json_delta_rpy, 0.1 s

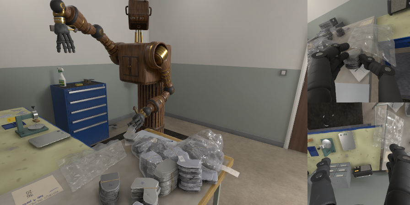R 683 3 562, -3 -1 -100, 2 100 -1, 126, tips 0 -75 145, 23 74 147, 0 74 147, -23 74 147. L 425 291 73, 95 28 -15, 19 -89 -41, 21, tips 0 9 142, 23 -29 147, 0 -30 147, -23 -39 152. Camera 1193 1117 547, -74 -61 -26, -64 77 1

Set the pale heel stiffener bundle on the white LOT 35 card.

{"left": {"position": {"x": 2.1, "y": 0.7, "z": -3.1}, "grip": 0.05}}
